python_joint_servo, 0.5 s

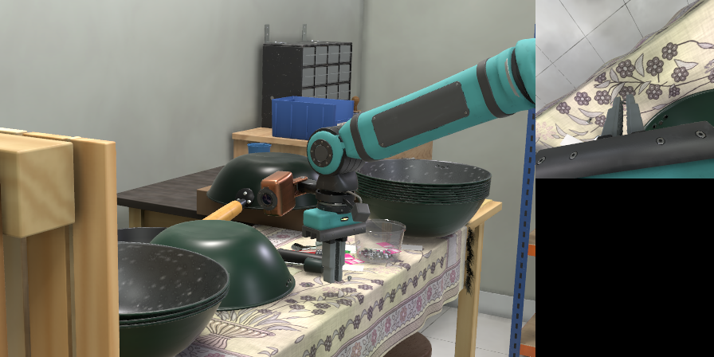R joints -34 12 102 0 66 9, 634 384 35, 0 0 -100, -42 91 0, 8. Camera -719 845 492, 95 -24 -20, -24 -97 2
arm.servo_j([-0.589, 0.208, 1.780, 0.004, 1.152, 0.151])
arm.gripper.move(0.008)

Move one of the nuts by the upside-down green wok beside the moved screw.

arm.servo_j([-0.504, 0.206, 1.818, 0.000, 1.117, 0.069])
arm.gripper.move(0.007)
